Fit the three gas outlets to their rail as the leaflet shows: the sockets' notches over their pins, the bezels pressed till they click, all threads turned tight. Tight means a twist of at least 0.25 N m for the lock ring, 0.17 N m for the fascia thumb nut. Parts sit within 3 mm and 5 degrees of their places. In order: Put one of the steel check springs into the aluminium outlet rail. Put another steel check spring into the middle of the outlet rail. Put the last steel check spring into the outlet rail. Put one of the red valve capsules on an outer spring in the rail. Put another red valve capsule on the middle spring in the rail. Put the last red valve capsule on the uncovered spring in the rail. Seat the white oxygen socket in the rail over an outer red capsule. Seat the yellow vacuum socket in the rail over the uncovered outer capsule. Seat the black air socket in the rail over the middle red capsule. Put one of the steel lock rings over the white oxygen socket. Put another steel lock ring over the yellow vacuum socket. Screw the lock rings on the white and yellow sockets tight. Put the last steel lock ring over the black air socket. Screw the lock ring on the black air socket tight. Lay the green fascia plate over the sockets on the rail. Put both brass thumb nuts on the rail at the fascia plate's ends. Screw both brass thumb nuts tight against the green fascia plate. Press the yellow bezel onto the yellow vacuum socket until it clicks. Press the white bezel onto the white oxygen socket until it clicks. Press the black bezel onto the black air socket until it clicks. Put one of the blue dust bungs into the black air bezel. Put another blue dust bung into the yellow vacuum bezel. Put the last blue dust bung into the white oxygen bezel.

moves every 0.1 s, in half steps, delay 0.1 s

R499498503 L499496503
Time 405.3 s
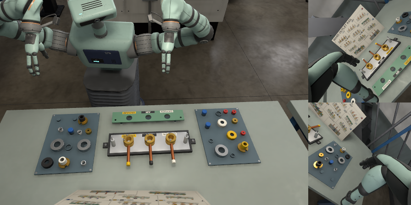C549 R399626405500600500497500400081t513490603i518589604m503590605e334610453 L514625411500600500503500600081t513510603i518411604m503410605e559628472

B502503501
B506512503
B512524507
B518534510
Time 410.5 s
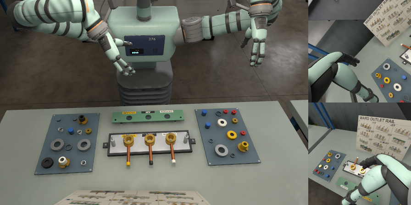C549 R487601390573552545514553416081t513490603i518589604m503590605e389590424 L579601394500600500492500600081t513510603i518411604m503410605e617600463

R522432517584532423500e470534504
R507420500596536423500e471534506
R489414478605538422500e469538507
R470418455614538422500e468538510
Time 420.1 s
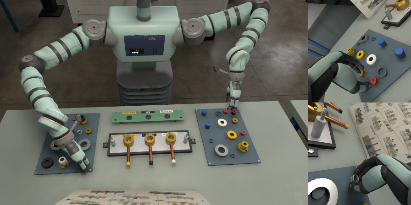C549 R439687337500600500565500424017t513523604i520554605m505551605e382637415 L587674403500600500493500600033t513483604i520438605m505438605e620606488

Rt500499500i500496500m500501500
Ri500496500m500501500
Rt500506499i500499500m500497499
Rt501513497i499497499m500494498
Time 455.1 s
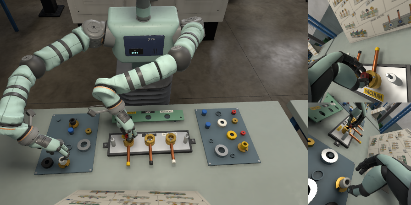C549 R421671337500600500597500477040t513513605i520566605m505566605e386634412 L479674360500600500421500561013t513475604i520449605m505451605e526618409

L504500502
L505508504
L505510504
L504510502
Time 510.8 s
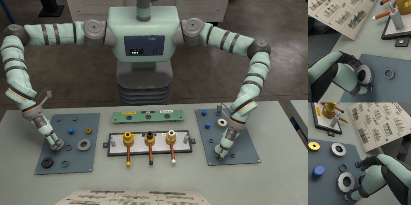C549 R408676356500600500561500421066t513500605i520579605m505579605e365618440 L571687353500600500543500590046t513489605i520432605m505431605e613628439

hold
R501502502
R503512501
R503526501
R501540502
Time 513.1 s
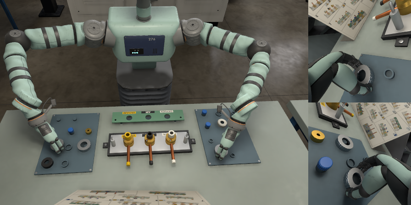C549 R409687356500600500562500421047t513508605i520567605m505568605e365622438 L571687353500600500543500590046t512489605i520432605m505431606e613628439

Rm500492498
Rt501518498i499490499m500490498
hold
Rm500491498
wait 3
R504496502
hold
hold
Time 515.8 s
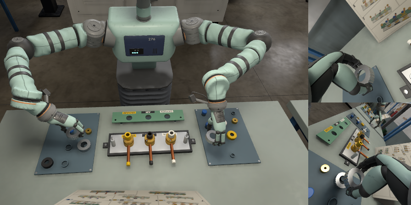C549 R432665357500600500599500486046t513509605i520567606m505567605e374622424 L557665356500600500468500595046t513489604i520431605m506431606e605614432

R564496506499466498500 L452496513500464500500
R564496506499466498500 L452496513500462500500
R562496507500464500500 L452496513500462500500e439474462
R563496508500464500500 L453496512500464500500e433472463
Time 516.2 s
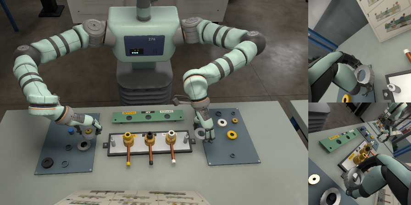C549 R446665358500600500599500513046t513509605i520567606m505567605e383625415 L547665358500600500443500582046t513489604i520431605m506431606e595610423

R565496507500464500500 L453496512502464499500
R565496507500464500500 L452496513500464500500
R565496507500464500500 L452496513500464500500
R565494507498464501500 L452496513500464500500
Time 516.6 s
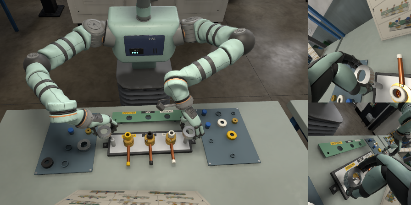C549 R460665359500600501592500540046t513509605i520567606m505567605e395627406 L536666360500600500423500563046t513489604i520431605m506431606e580603417

R562496507498464501500e574514467 L452496513500464500500
R562498507499466498500e577524470 L453496512500464500500
R561500508499468498500e579520473 L453500512500466500500e415478495
R549504508498472501500e569512482 L462504511500472500500e418470503
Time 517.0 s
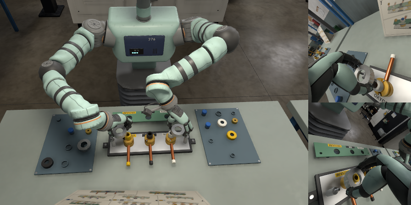C549 R476666360500600500576499565046t513509605i520567606m505567605e414630398 L524666362500600501407499537046t513489604i520431605m506431606e559597413

R532508506498482501500e549514489 L477506509500480500500e439480504
R516508504500490500500 L490506506500490500500e466494502
R507504503 Le486502499
R502498503 L501498502498500501500
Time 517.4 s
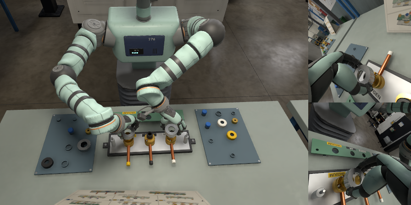C549 R480668360500600501569500572046t513509605i520567606m505567605e420632396 L521668363500600501404500527046t513489604i520431605m506431606e550594414

hold
L502494503500500500500
hold
hold
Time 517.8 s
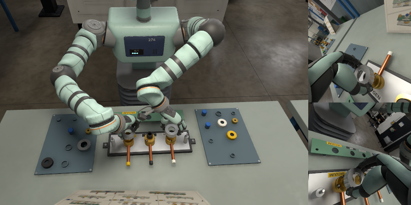C549 R480668360500600500569500572046t513509605i520567606m505567605e420632396 L521668363500600500404500527046t513489604i520431605m506431606e550593414

L501498502
hold
L504498502
hold
L502498503
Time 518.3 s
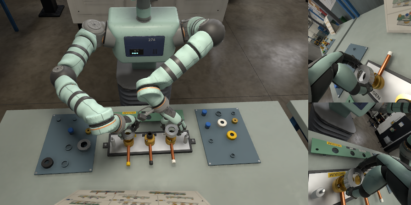C549 R480668360500600500569500572046t513509605i520567606m505567605e420632396 L521668363500600501404500527046t513489604i520431605m506431606e551593414

hold
hold
R498506504 L502504503
R496516505 L500512504
R496522505 L499518503t501482497
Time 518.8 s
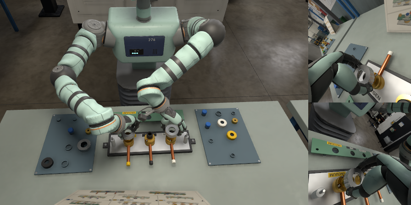C549 R480669360500600500569500572046t513509605i520567606m505567605e420633396 L521669363500600501404500527046t513489604i520431605m506431606e551594414

R498524504i500491499 L501522502
R500524504 L502524503m500509498e491512494
R502522503 L502522503
R502516503 L499516503
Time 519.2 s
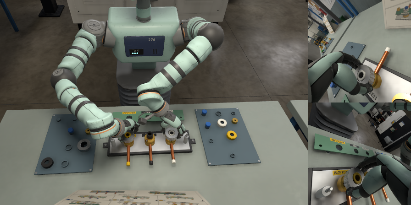C549 R479675360500600501569500572045t513509605i521566606m505567605e419637397 L521675363500600501404500527046t513489604i520432605m506431606e549596412

R500514504 L500514504i499509499
R499504503 L501506502
hold
R500498504
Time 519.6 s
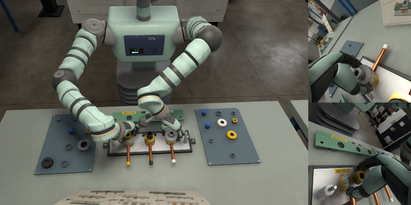C549 R480678361500600501569500572045t513509605i521566606m506567605e419638397 L521678363500600501404500527046t513489604i520431605m505431605e549598412

hold
R501498502500502500500 L499496503500504500500
R501498502498520501500 L499496503500522500500
R499498503498544501500 L499498503498544501500
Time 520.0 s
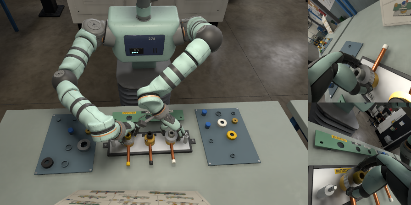C549 R480678361499600500574500568045t513508605i521566606m506567605e418638397 L521678363500600501406500534046t513489604i520431605m505431605e550598412

R499498503499572498500 L502498503498570501500
R501498502499594498500 L502498503500592500500
R501498502500602500500 L501498502500602500500
R500498500500604500500t503518498 L501498502501604502500
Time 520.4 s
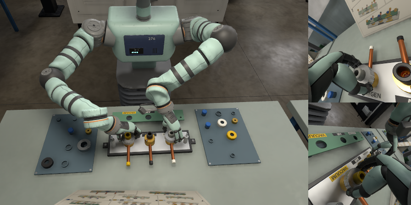C549 R480678361499600500598501519045t512509605i521566606m506567605e406640401 L521678363501600500437500578046t513489604i520431605m505431605e562598413

R500498500499604498500 L501498502501602502500
R499498503499602498500 L501498502499602503500
R499498503499602498500 L501498502499604503500
R499498503499602498500 L501498502500602500500
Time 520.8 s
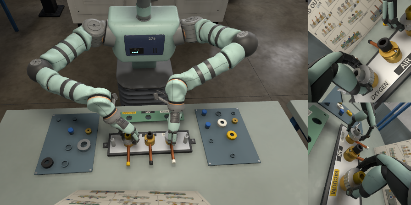C549 R480678360499600500583501445045t512509605i521566606m506567605e395633406 L521678364500600501510499599046t513489604i520431605m505431605e584606418

R499498503500600500500 L501498502501598502500
R499498503500598500500t505518498m499491499 L501498502501596502500
R499498503498598501500 L500498500499598503500e520566498
R499498503498600501500 L500498500501600502500
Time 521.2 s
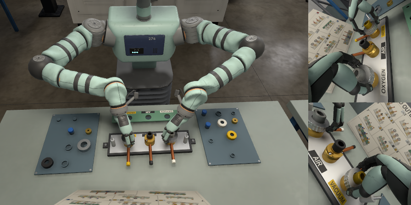C549 R479678360500600501523501403045t512509605i521567606m505567605e400627403 L522678364502600500575499566046t514489604i520431605m505431605e594613422

R499498503501602502500e589454474 L500498500502602503500
R499498503501604502500 L498498501502602503500
R499498503499594503500 L497498502501594502500
R499498503499582503500 L497498502501582502500
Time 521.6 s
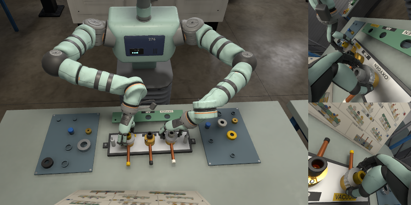C549 R479678360501600500443501418045t514509605i521567606m505567606e422615398 L522678363500600499599500488046t515489604i520431605m505431605e589630416

R501500506502574503500e600432510 L497496502502574499500t499483497m500508499e430538465
R501500506502564503500e613408528 L498496504502564499500e433540470
R501498502500554500500t501512499i499492499m500493499e604424533 L498498504500552500500t498487498i499507499m500506499e440530478
R501496502498530501500t500504500i499497500m500497500 L498498504500530500500t499496500i500502500m500502500
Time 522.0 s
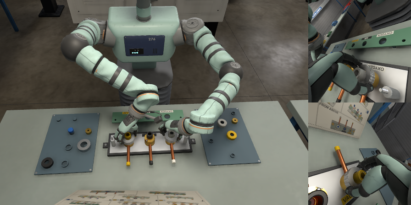C549 R479678360500600501413500450045t514510605i521567606m505567606e437602401 L522678363500600500584500446046t514489604i520431605m505431606e579635411

R501496502498504501500t500499500i500501500m500501500 L498498504502504499500t500501500i500499500m500499500
R500498500500478500500t500498500 L497498502502478499500t501501500i500498500
R500498500500456500500t500498500i500501500m500501500 L497498502502454499500t501501500i500498500m500498500
R499498503500428500500t500498500i500502500m500502500 L499496503500428500500t501501500i500497500m500497500
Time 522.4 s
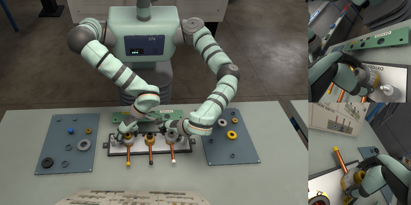C549 R479678360500600500415500447049t514507605i521569606m504569606e443597403 L521678363500600500586500450050t514492604i520430605m505430606e577637410

R499496503500408500500t500497500i500503500m500503500 L500496504500408500500t501502500
R499494503500400500500 L498496504500400500500i500499500
R499496503502396499500t500499500i500502500m500502500e397534499 L497496502498396501500t499501500
R498498501501396497500t499501500 L498496501498396501500
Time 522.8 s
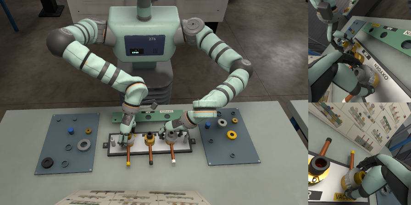C549 R480678360499600501478501402054t514505605i521572606m504572606e420601402 L521678363501600500596499526054t515494604i520428605m505428606e594635420

R498498501499398498500i499501500m501501500 L498496501499398503500
R497498502499398498500i499500500m501500499 L499496503499398503500t499500500
R497498502501396497500e438528517 L499498503500398500500
R498496501502400499500 L498496501500400500500
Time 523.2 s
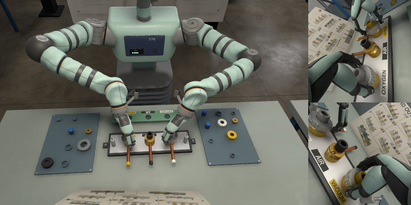C549 R480679361499600501544501410054t513506605i520572606m505572606e405607404 L522678363500600501559499581054t513494604i520428605m505428606e598628422

R500496500501404497500e471546501 L500496500497404499500t499499500
R500498500501404497500e475576494 L503498501499402498500
R499498498501400497500 L500498500501398497500
R498496501501398497500 L500496500501398497500
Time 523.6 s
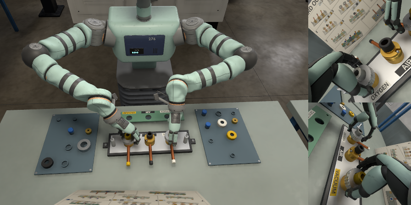C549 R480678360498600499596502473054t513506605i520572606m505572605e398620405 L522678363499600501478499598054t512494604i520428605m505428606e585620415

R500496504502396496500 L502496503501398497500
R503496505502400499500 L502494503500398496500
R503496505502404499500i500501500e581544467 L502496503501402495500t500499500i500501500m500501499e394446483
R503496505502416499500t500504500i500496500m500495500e582544474 L501498506502418496500t500494500i500505500m500505499e383424500
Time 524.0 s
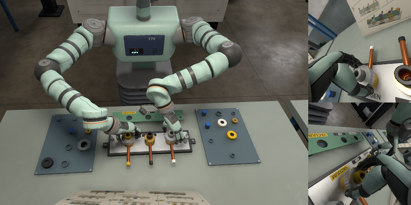C549 R479678360500600499592500539054t513506605i520572606m505572605e405629401 L522678363499600500422499563054t512494604i520428605m505428606e571613410

R503498505501434502500e573538482 L500494504501436497500m500505500e383418515
R500496504499460503500t500504500m500495500 L501488502499458498500t500499500i500505500m500505500e416448516
Rt499499500i500496500m500496500e527516495 L501490502t501499500i500501500m500502500e464484506
R504496502501512502500t499500500i500500499m500499500 L501492502500512500500t502493500i500503500m500503499
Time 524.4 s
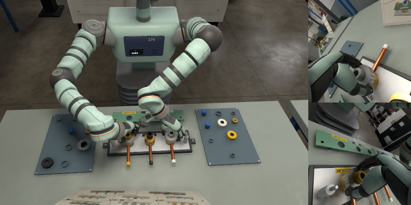C549 R479678361501600500569500573049t513508605i520569606m505569605e418636397 L522678363500600500404500526049t511492604i520431605m505431605e549598412

R502498503501536502500t500506499i500497499m500497499 L501496502500536500500t502485499i499506500m500505499
R500498504499562503500t500515499i499495500m500495499 L501498502500562500500t501481498i499508500m500507499
R501498502500586500500t502518498i499493499m500493498 L501496502500586500500i499507499
R501496502499600498500i499493500 L501498502500600500500t500481498i499508499m500508499
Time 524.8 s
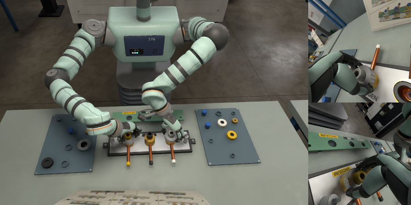C549 R479678360499600500593501536046t512509604i520567605m505567605e407639400 L522678363500600500424500565046t513491604i520432606m505432605e559597413

R501496502500604500500t503518498i499491499m500491498 L501498502500604500500
R503498501500604500500 L501498502500604500500
R501498502499604498500 L501498502499604503500t500482497i500508499
R501496502499602498500 L501498502499604503500
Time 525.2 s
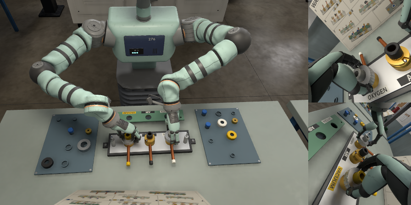C549 R480678360499600500591501460045t512509605i520567605m506567605e395633405 L521678363500600500492500600046t512490605i520433605m505432605e581604417

R501498502499602498500 L501498502500604500500
R499498503499600498500 L501498502500602500500
R499496503499596498500 L501498502501596502500
R499496503500594500500 L500498500499592503500e524556502
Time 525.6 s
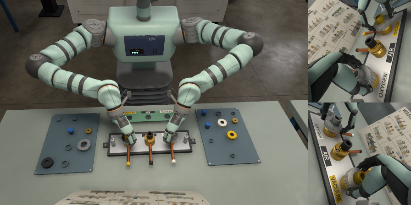C549 R479678360500600501548501412045t512509605i520567605m505567605e397627405 L521678363501600501556499583046t512490604i520433605m505432605e592609421

R499498503500598500500 L500498500499598503500
R501498502499602503500t504517498 L500498500501602502500
R499498503499604503500e601442478 L498498501501604502500
R499498503499604503500 L499496503501604502500
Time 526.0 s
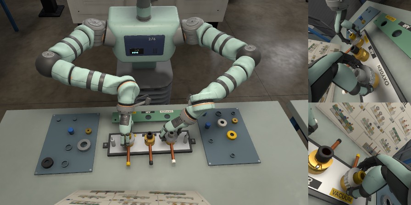C549 R479678360501600501466501406045t512509605i520567605m505567605e415617399 L521678363501600500599499514046t513491604i521433605m505433605e592626418

R499496503499602503500 L498496504501602502500
R500498504502592503500e614434511 L497496502501594502500e420550457
R500498504501574502500e619416526 L497496502501576502500e425548466
R499496503498554501500e600436531 L498498504500554500500t497482497e439532476
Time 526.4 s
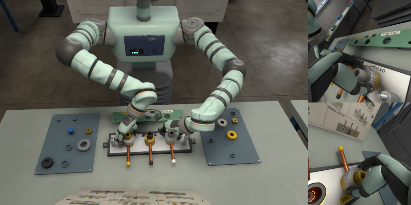C549 R479679360501600501415501447045t513510605i520568605m505567605e438601401 L521678364499600500586501449046t514491604i521433605m505432605e579635411

R501494502498530501500 L498496504499528498500
hold
L497496502500502500500
hold
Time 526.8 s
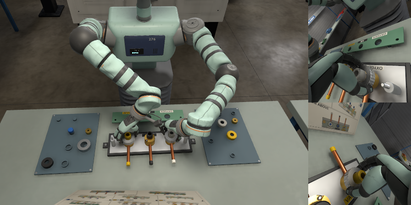C549 R479678360500600500409500459045t513510605i520568605m505568605e445597403 L522678364500600500579500439046t512491604i521433605m505432605e575637409

L499498503500500500500
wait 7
R500496500500498500500t502514498i499491499m499492499 Lt499485498i499507499m500507498
R500496500500494500500t501506500i500496500m500497500 L497496502500494500500t499494500i500503500m500503500
R501496502500476500500t500499500i500501500m501500500 L497496502500476500500t500501500i500499500m500499500
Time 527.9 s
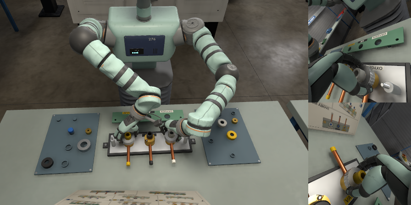C549 R479678360500600500410500457046t513509605i520568605m505568605e444597403 L521678364500600500580500441046t512491604i521433605m505432605e576637410

R500496500500454500500t500499500i500501500m501501500 L498496501500454500500t500501500
R500496500500428500500t500498500i500502500m500502500 L498498501500428500500t500501500i500498500m500498500
R501498502500408500500t500498500i500502500m500502500 L498498501500408500500t501501500i500497500m500498500
R499498503500400500500t500498500m500502500 L499496503500400500500t501502500i500497500m500497500
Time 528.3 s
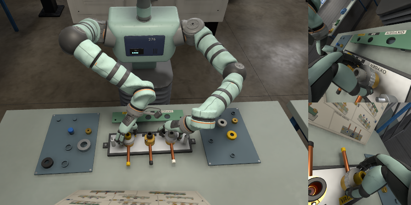C549 R480678360500600501442500418051t514507605i520570605m505570605e432598402 L521678363501600500599499488051t511493604i521430605m505430606e588637415

R499496503500398500500i500502500 L499496503498398501500e557470536
R497496502499396498500t500499500 L498496501498396501500t500501500
R497498502501396497500t499500500m500501500 L498496501498396501500i499499500
R497500502501396497500 L499496503499396503500t500499500
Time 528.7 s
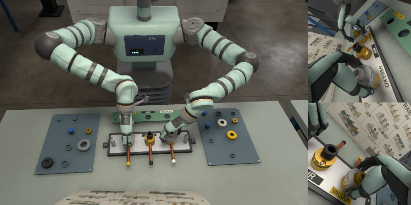C549 R480678360499600501507501400053t514506605i520572605m505571605e415603403 L522678363501600500585499553054t512495604i521428605m505428605e596631421

R498498501499398498500t499501500e438528517 L501496502499398503500
R498498501500400500500 L501498502498402501500
R500498500502404499500e469546503 L501496502499404498500
R500496500501404497500e475576494 L502496499499402498500
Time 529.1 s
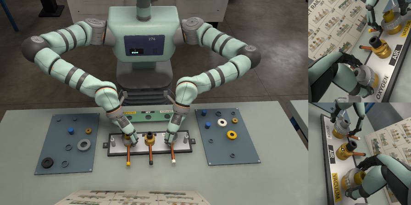C549 R480678361498600500580502440053t513506605i520572605m505572605e399612406 L522678363499600501516499599054t512494604i520428605m505428605e592622419

R498498501501400497500 L500496500499398498500
R498498501501396497500 L501496502499396498500
R502496503502396496500 L501496502500396496500
R503496505503396498500 L502494503500396496500
